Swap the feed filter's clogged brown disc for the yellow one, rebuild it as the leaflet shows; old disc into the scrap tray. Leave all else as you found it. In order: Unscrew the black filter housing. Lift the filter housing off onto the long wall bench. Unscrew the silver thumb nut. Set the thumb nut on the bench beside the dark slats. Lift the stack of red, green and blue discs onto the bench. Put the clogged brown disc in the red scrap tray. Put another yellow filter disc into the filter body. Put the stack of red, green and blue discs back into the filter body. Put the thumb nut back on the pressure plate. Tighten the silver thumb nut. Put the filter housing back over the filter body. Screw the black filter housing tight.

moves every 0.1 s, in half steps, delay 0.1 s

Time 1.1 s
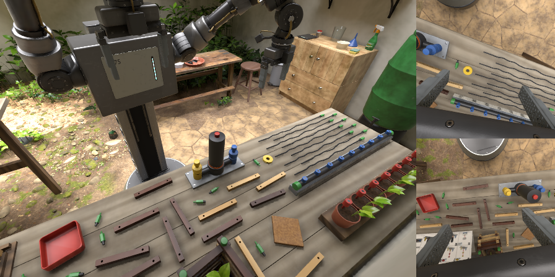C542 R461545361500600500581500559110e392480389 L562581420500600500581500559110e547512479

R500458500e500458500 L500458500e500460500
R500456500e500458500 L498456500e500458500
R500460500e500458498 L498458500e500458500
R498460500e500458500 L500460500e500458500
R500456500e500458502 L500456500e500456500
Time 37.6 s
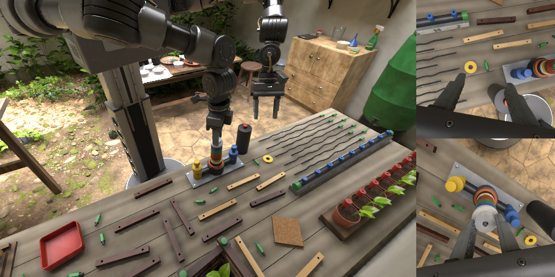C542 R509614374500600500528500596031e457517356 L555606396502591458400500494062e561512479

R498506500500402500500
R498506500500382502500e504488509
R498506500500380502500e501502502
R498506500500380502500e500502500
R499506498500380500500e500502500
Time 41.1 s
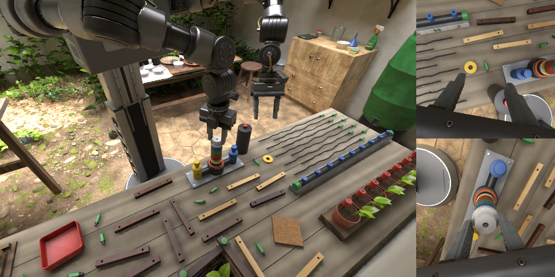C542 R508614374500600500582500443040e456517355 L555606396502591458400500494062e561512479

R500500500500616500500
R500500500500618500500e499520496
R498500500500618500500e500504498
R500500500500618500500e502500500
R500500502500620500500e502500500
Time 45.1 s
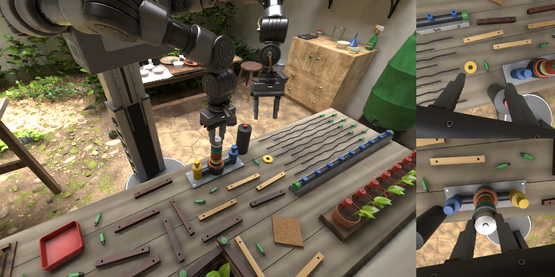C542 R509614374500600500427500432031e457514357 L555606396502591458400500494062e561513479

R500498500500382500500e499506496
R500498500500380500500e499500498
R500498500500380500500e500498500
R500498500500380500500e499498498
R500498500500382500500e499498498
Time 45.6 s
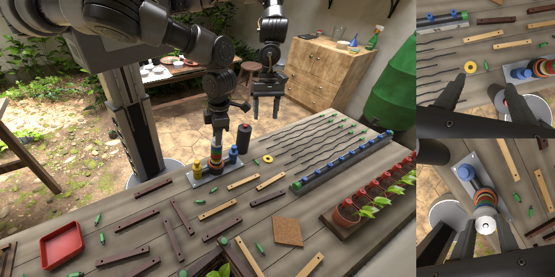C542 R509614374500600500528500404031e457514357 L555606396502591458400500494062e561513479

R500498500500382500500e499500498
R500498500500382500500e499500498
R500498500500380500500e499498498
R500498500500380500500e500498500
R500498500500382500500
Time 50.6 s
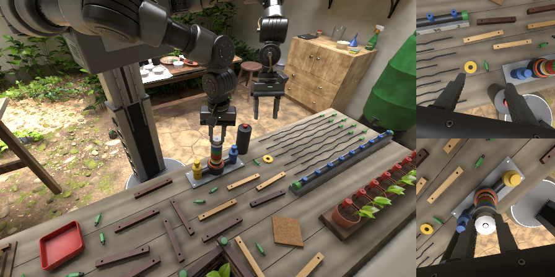C542 R508614374500600500400500492029e457514357 L555606396502591458400500494062e561513479

R500498498500382500500e500500500
R500498500500382500500e499500498
R500498500500380500500e500500500
R500498500500380500500e500498500
R500498500500380500500e500498500
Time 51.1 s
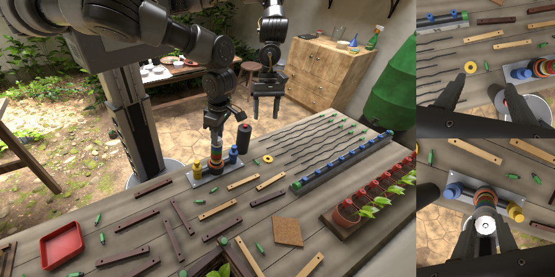C542 R508614374500600500463500407029e457514357 L555606396502591458400500494062e561513479

R500498500500382500500e499500498
R500498500500382500500e500494502
R500498500500382500500e500498500
R500498500500382500500e499498498
R500498500500382500500e500498500
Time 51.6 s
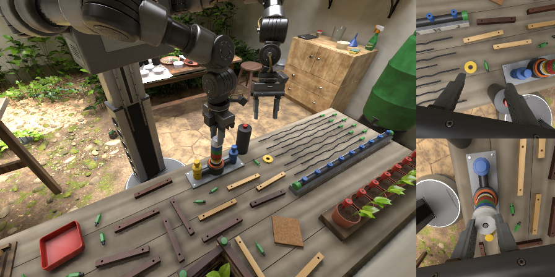C542 R508614374500600500566500425029e457514357 L555606396502591458400500494062e561513479

R500498500500380500500e499500498
R500498500500382500500
R500498500500380500500
R500498500500410500500
R500498500500460500500
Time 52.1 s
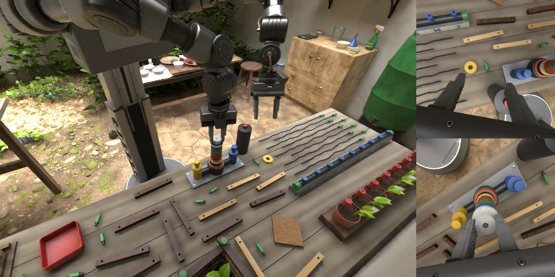C542 R508614374500600500597500524029e458511359 L555606396502591458400500494062e561513479

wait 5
R500496500
hold
hold
R500496500500500500515
R500496500500500500511
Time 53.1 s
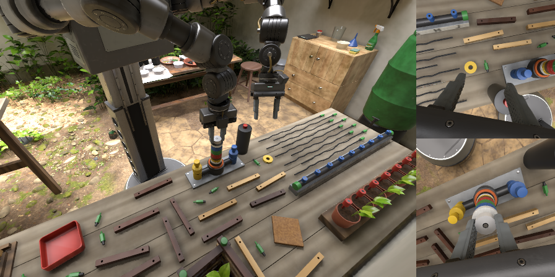C542 R508614374500600500595500533029e458510359 L555606396502591458400500494062e561513479

hold
hold
R498500500500512500500
R498500500500554500500
R498502500500596500500
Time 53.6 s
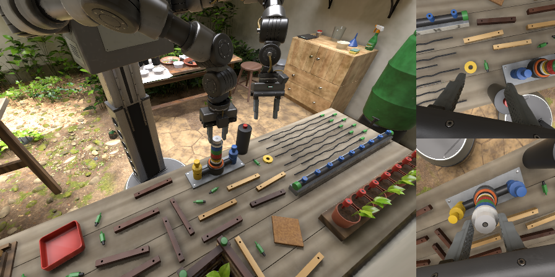C542 R509613374500600500596500529040e458510359 L555606396502591458400500494062e561513479

R500502500500614500500
R500500500500618500500
R498500500500620500500
R500500500500618500500
R500500500500618500500
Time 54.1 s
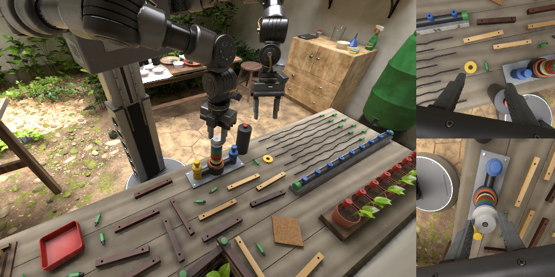C542 R509614374500600500575500434040e456517355 L555606396502591458400500494062e561513479

R498500500500618500500e496518493
R498500500500618500500e500504500
R500500502500620500500e500502500
R501500502500620500500e501500502
R500502502500618500500e502498500 L500504502500500500500
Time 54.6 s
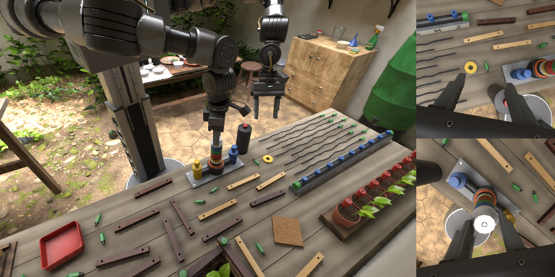C542 R509613374500600500475500403040e455521353 L555606396503591458400500494062e561512479

R500496498500618500500e501498502
R498500500500618500500e503502503 Le500502502
R500502500500620500500e502498500 L498500501
R500500502500620500500e500502500
R500496500500618500500e498502500 L500494498
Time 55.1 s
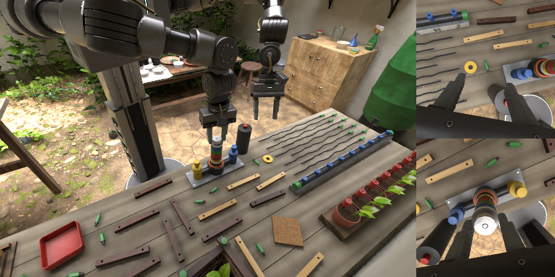C542 R508614374500600500402500480040e456522354 L555607396502591458400500494062e561513479

R498500500500618500500e500500498
R500498500500620500500e502498500
R498500501502618500500e501502502
R500500500500618500500e502496500
R500502500500620500500e502496500
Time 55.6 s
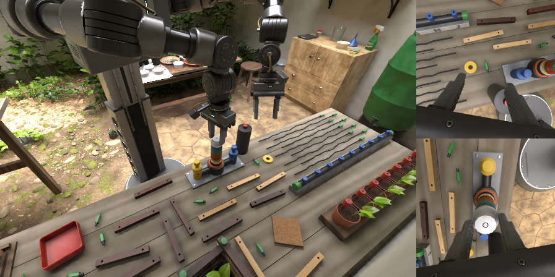C542 R508613374500600500438500578040e456522354 L555606396502591458400500494062e561513479

R500502502502620500500e499506498
R500494498500608500460e500498498
R498500500500564500500
hold
hold
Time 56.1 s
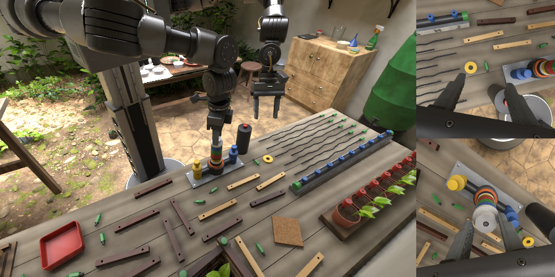C542 R509613374500600500527500596032e456521354 L555606396503591458400500494062e561512479

R498502500500488502500
R498502500500446502500
R498502500500402500500e503474507
R498502500500382500500
R498502500500380500500
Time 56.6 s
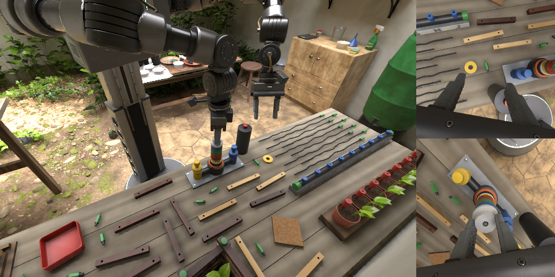C542 R509613374500600500491500600030e456519355 L555606396503591458400500494062e561513479

R498502500500380500500
R499502498498380500500
R499502498498380500500e504488509
R499502498498382500500e501500502
R499502498500380500500e500510498
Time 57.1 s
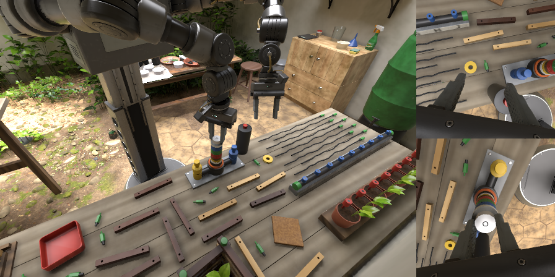C542 R509613374500600500407500536030e457513357 L555606396503591458400500494062e561513479

R499502498500380500500
R499502498500380500500e500500500
R500502498498382500500e499504498
R500502498498382500500e499502498
R500502498500380500500e500500500
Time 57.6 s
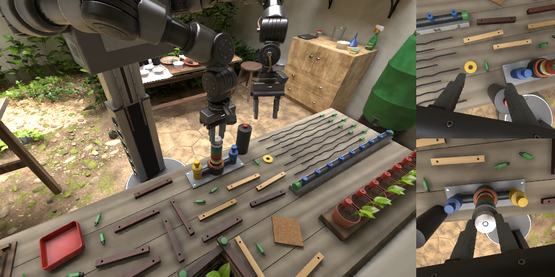C542 R508613374500600500426500433030e457513357 L555606396503591458400500494062e561513479

R500502498500380500500e500498500
R500502498500380500500e500500500
R500502498500380500500e499508496
R500502498500380500500e499502498
R500502500500382500500e500500500
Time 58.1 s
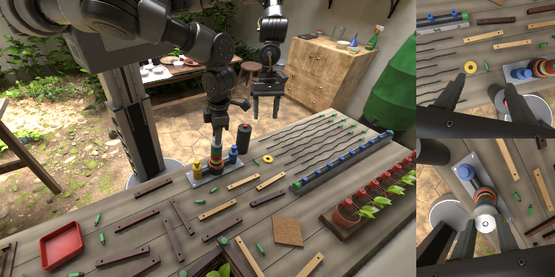C542 R508613374500600500528500404030e457513357 L555606396503591458400500494062e561513479

R500502500500382500500e500500500
R500502500500382500500e500500500
R500502500500382500500e499502498
R500502500500380500500
R500502500500392500500e504488509
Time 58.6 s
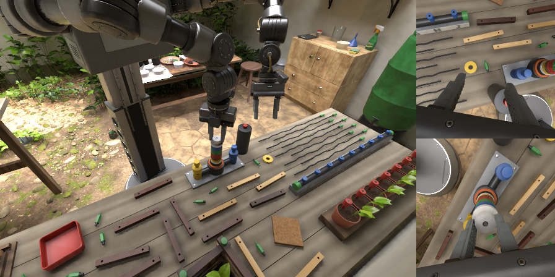C542 R508613374500600500598500482030e457513357 L555606396503591458400500494062e561513479

R500502500500434500500
R500502500500478500515
R500502500500496500510
hold
hold
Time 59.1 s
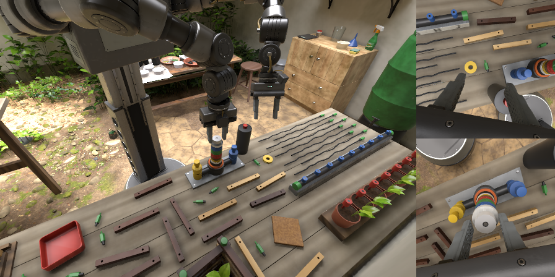C542 R509613374500600500594500533045e457511358 L555606396503591458400500494062e561513479

hold
hold
hold
hold
R498500500500512500500
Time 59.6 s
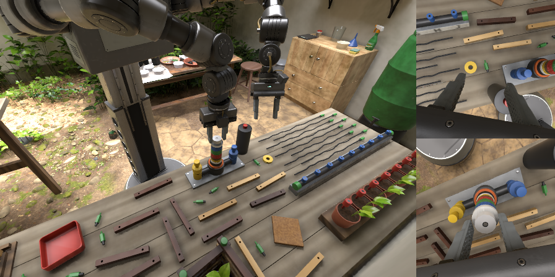C542 R509613374500600500594500533040e457511358 L555606396503591458400500494062e561513479

R498500501500556500500
R500500502500598500500
R500500498500616500500
R499500498500618500500
R500500500500618500500
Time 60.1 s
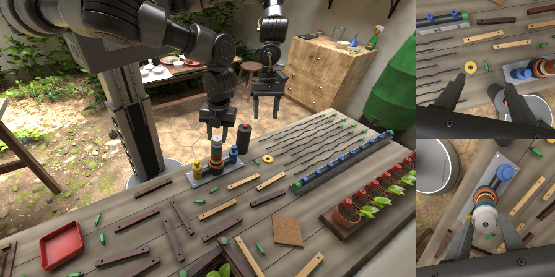C542 R508613374500600500593500463040e457515356 L555606396503591458400500494062e561513479

R500500500500620500500
R498500500500618500500e496522493
R500500500500618500500e499510498
R500500502500618500500e500502500
R500500502500620500500e500498502
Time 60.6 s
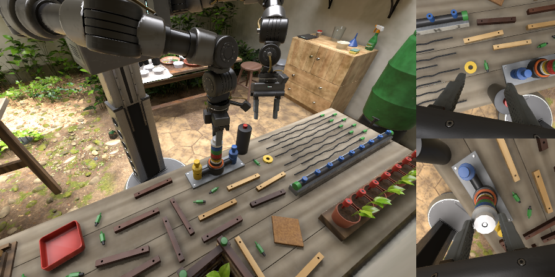C542 R509613374500600500508500400040e455522354 L555606396503591458400500494062e561513479

R500500500500618500500e500500498
R500498500500618500500e500498500
R500500500500618500500e502494500
R500500500500618500500e500498502
R500500500500620500500e500502498
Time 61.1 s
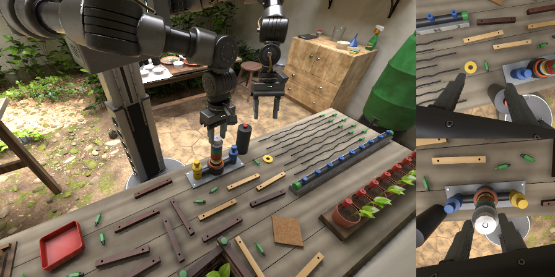C542 R509613374500600500415500448040e456521354 L555606396503591458400500494062e561513479

R498500500500620500500e498500500
R500498500500620500500e500498502
R500500500500618502500e504502501
R500500500500618500500e500504502
R500500502500618500500e502498499
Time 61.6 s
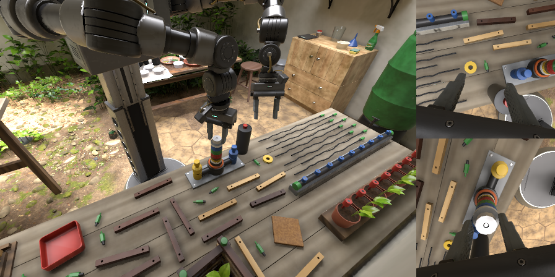C542 R509613374500600500416500554040e456522354 L555606396503591458400500494062e561513479

R498500500500620500500e500498498
R498500500500620500500e500500498
R500498500500620500500e500498502
R500498500500608500500
R500500500500566500500e500506498
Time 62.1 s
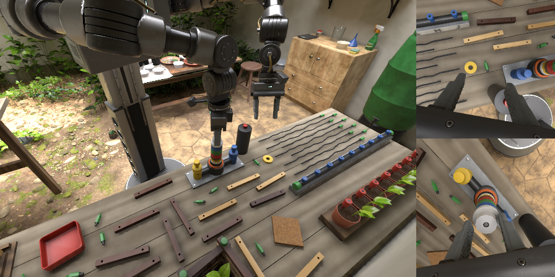C542 R508613374500600500510500599040e456521354 L555606396503591458400500494062e561513479

hold
hold
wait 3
R498502500
hold
hold
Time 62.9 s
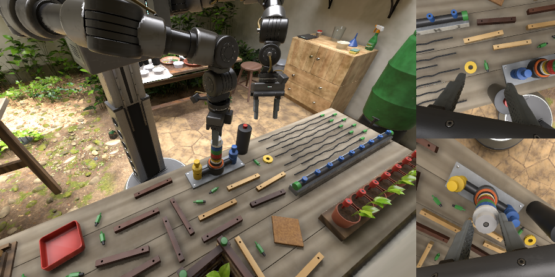C542 R509613374500600500528500596040e456522354 L555606396503591458400500494062e561513479

R500500500500500500460
hold
hold
hold
hold
R498498500500470500500
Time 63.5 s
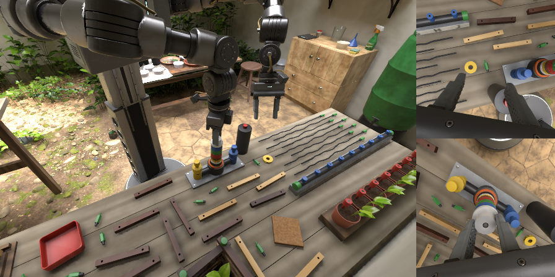C542 R509614374500600500528500596031e456522354 L555606396503591458400500494062e561513479

R498498500500422500500
R498498500500390500500
R498498500500382500500e504466509
R498498500500382500500
R498498500500380500500
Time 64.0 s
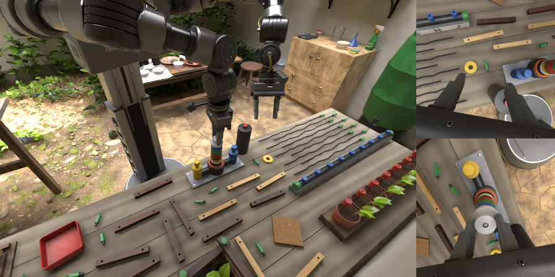C542 R509614374500600500459500591031e456517355 L555606396502591458400500494062e561513479

R498498500500380500500
R499498498500382500500e503490507
R499498498500380500500e500502500
R499498498500382500500e500500500
R499498498498380500500e501500502
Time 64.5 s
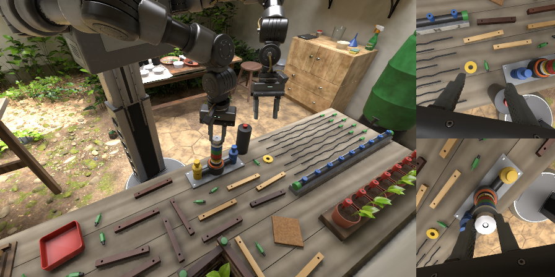C542 R508614374500600500400500504031e457513357 L555607396502591458400500494062e561513479

R499498498498382500500e500500500
R499498498500380500500e500500500
R499498498500382500500e500500500
R499498498500382500500e500500500
R499498498500382500500e500500500
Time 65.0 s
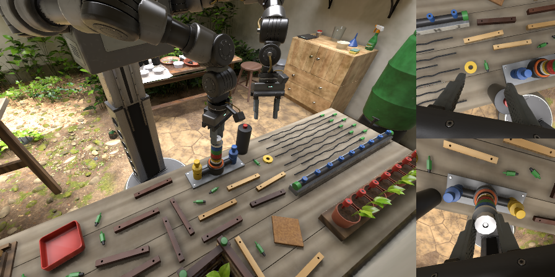C542 R508613374500600500453500412031e457513357 L555606396502591458400500494062e561513479

R498498500500382500500e500500500
R498498500500380500500e500500500
R500498500500380500500e500498500
R500496500500380500500e500490502
R498496500500382500500e500490502
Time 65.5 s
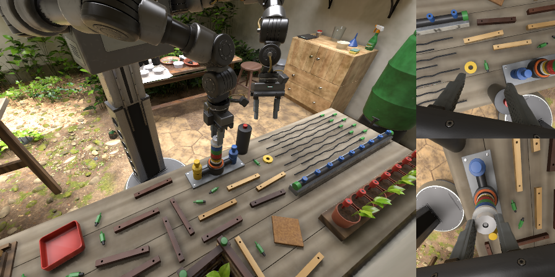C542 R508613374500600500558500418031e457513357 L555606396502591458400500494062e561513479

R500496500500382500500e499500498
R500496498500380500500
R500496500500380500500
R498496500500412500500
R498498500500462500500
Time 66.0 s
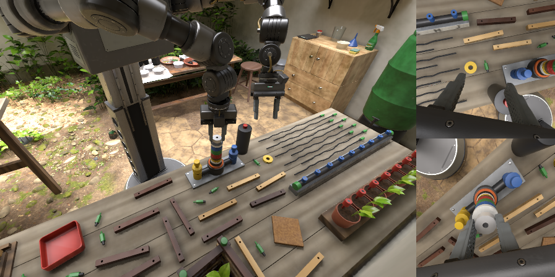C542 R508612374500600500599500516031e457510358 L555606396502591458400500494062e561513479

R500500500500492500500
R500500500
hold
R498490500 L488500497500504500500
R498474500 L469500493500508500500
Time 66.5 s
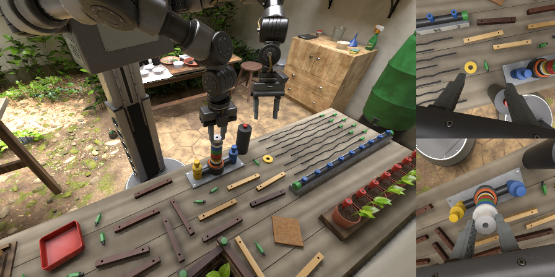C542 R508612374500600500595500533031e457508359 L555606396503591458400500494062e561513479

R489470493500504500500 L442500484500512500500
R475474484500510500500 L415502476500518500500
R452490468500518500500 L394502469500524500500e486498445
R427508452500528500500 L383502466500528500500e479494431
R409518440500534500500 L383500466500526500500
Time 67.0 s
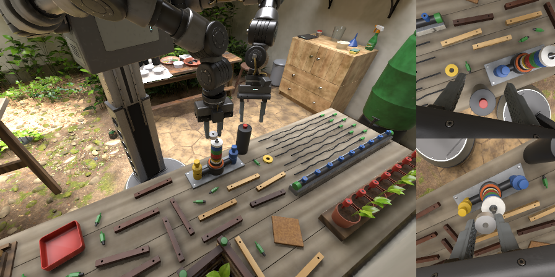C542 R503607371500600500597500526031e453503354 L538607391496591458400500508062e559513471

R400522436502538500500 L392500469500524500500
R398530435500540500500 L415500476500520500500
R401540438500538502500 L444502487500514500500
R421560451500530502500e440548441 L470500495
R446582467500522500500e454584452 L490500500500502502500
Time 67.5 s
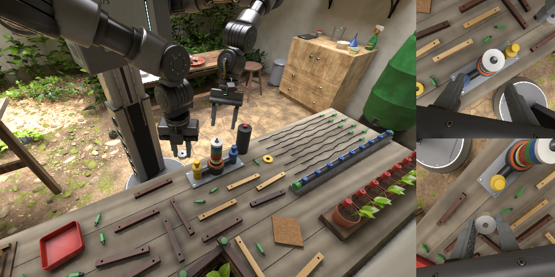C542 R478614353500600500600500491031e434506332 L513607384489591460404500528062e553513455

R469600483500512500500e470608468
R490606491e492606492
R497606497e506594508
R500596502498500500500e511578515 L500500500
R501576504
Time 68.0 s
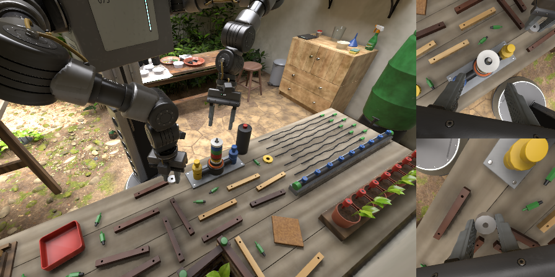C542 R470640348500600500598500481031e428531326 L512607384488591460404500529062e553513455

R502552500
R500536500
R500528500
R500516500
hold
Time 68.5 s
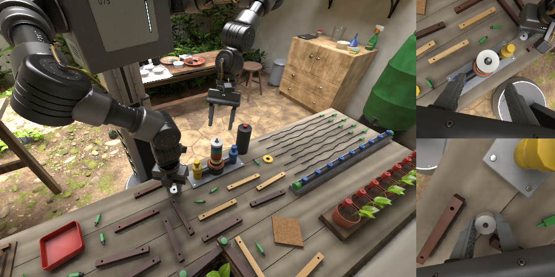C542 R470655348500600500598500481031e430543329 L511607384488591460404500529062e553513455

hold
R500500500500500500524
R500500500
hold
hold
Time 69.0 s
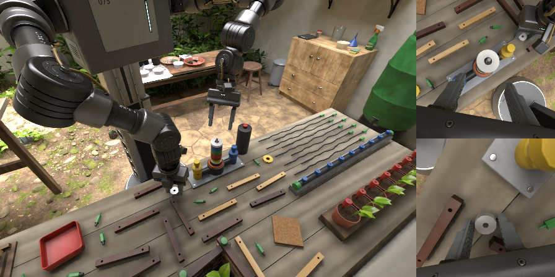C542 R470656348500600500598500481046e430543329 L511607384488591460404500529062e553513455

hold
R500488500 L499510496
R500472500 L496526489
R500448500 L494544482
R500426500 L492560473
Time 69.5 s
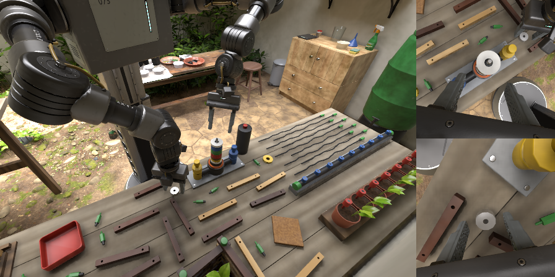C542 R470651348500600500598500481055e429541328 L511611382488591460404500529062e553516453

R500414500 L492564473e485546468
R500410500 L491558475
R500426500 L494546480
R500450502 L493536484
R500472502 L495530486
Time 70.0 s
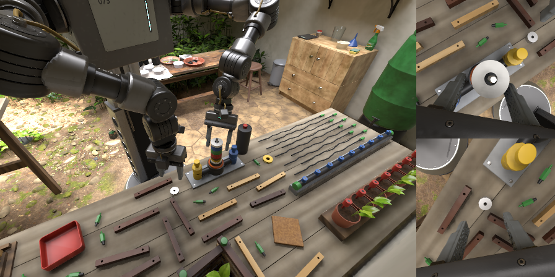C542 R470630348500600500598500481055e427525324 L509626376488591460404499529062e549527446

L497526487500500500494
L497520493
L499508496498500500494
R500500500 L500500500498500500494
L500498502
